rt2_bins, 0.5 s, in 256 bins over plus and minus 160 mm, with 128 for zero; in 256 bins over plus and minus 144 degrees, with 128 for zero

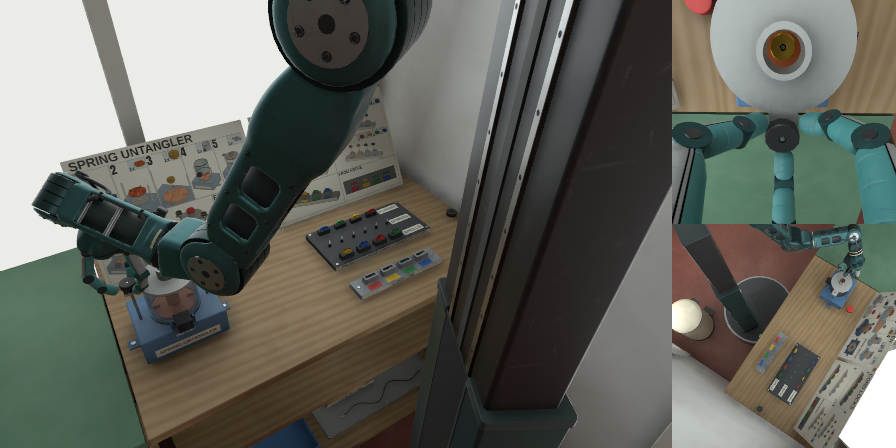R 472 -241 162, -1 0 -100, -1 100 0, 32, tips 0 -25 152, 21 12 152, -21 12 152. Base. Camera 107 386 759, -3 -80 -60, -100 4 0

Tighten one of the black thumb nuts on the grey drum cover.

0 128 127 128 128 128 140 197 128 127 129 129 128 128 128 128 128 128 128 128
